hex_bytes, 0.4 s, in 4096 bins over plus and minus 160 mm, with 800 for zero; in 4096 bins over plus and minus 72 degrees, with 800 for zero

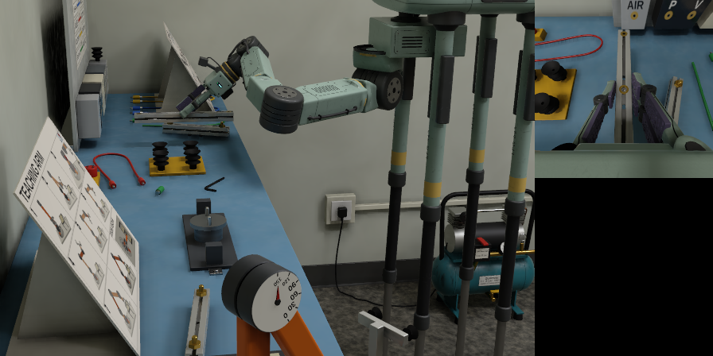R -224 500 2099, -76 64 -10, -13 0 99, 25. Base. Camera 1452, 0 32 95, 100 -1 0

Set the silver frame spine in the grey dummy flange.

82D6517FD8627FF7AEE35800800800
